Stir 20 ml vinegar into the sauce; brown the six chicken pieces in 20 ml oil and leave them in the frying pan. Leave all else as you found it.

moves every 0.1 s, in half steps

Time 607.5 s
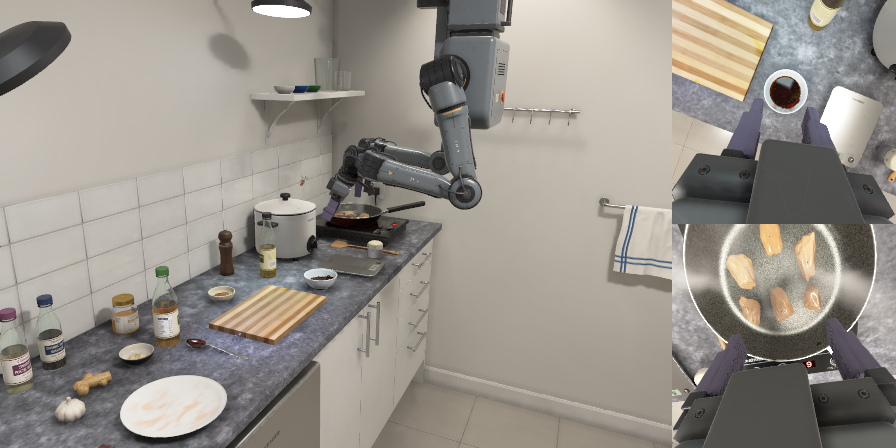C516 R533631825491599504542500591094e610584769 L497614667459591508520500598046e599584634

hold
hold
hold
hold
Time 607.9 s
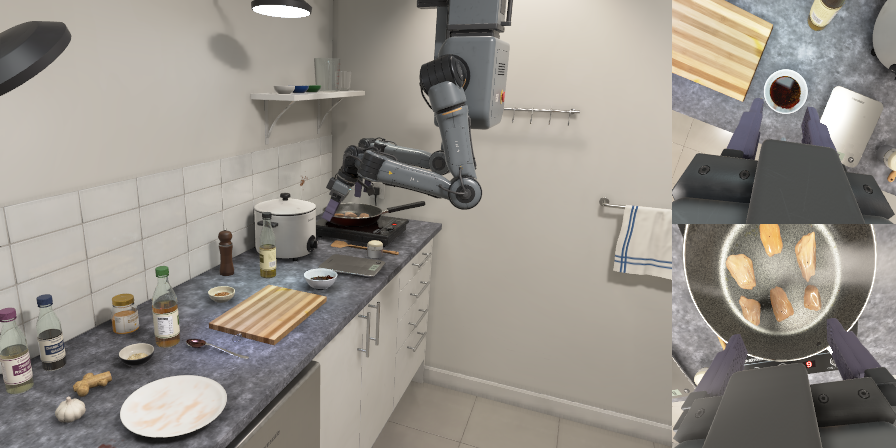C516 R533631825491599504542500591094e610584769 L497614667459591508520500598046e599584634

hold
hold
hold
hold
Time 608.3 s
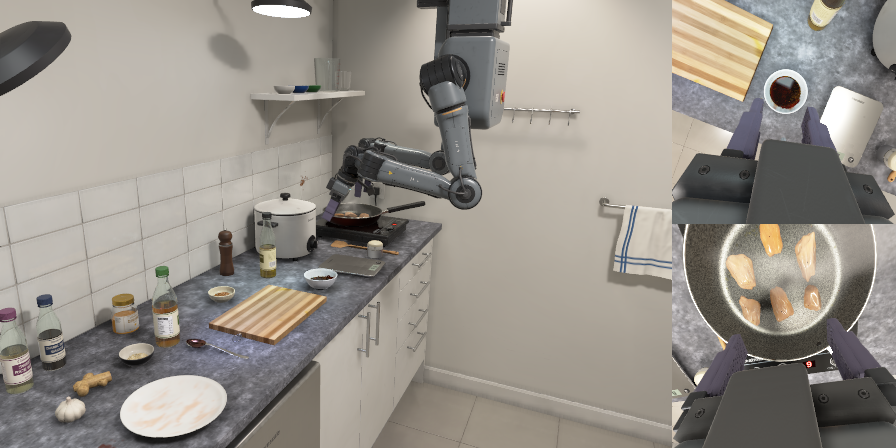C516 R533631825491599504542500591094e610584769 L497614667459591508520500598046e599584634

hold
hold
hold
hold
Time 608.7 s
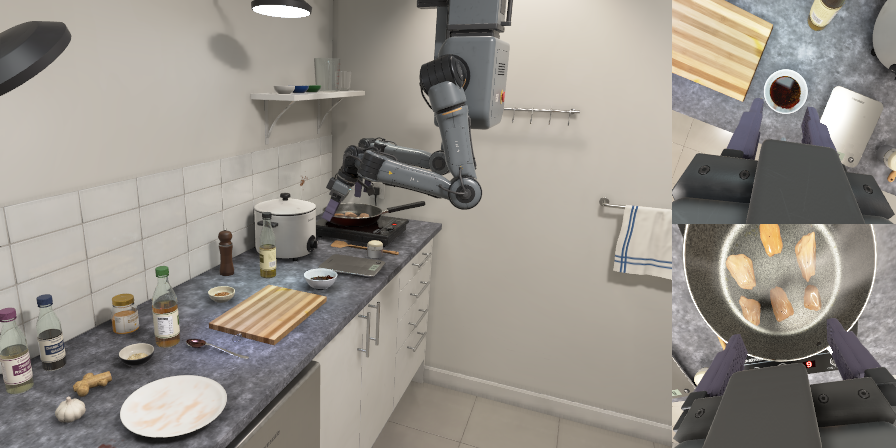C516 R533631825491599504542500591094e610584769 L497614667459591508520500598046e599584634

hold
hold
hold
hold
